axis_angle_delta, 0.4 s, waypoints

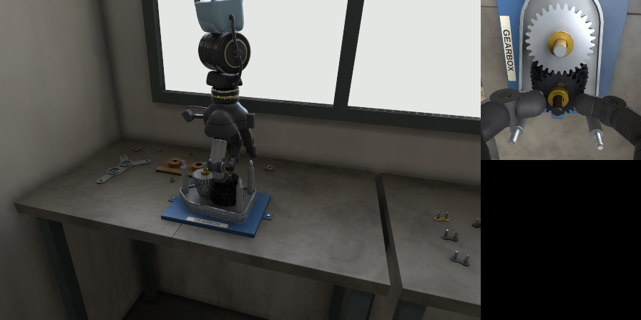R 555 248 102, 0 -3 -100, 83 56 -1, 27, tips 0 -27 158, 30 119 162, 0 24 160, -30 118 163. Camera 147 -300 463, 57 70 -43, 78 -63 1

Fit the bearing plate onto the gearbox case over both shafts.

position: -0.7 2.0 2.6; gripper: 4.1; thumb: 0.0 -0.7 0.0; index: 0.0 0.6 -0.6; middle: 0.0 0.9 0.0; ring: 0.0 0.7 -0.6
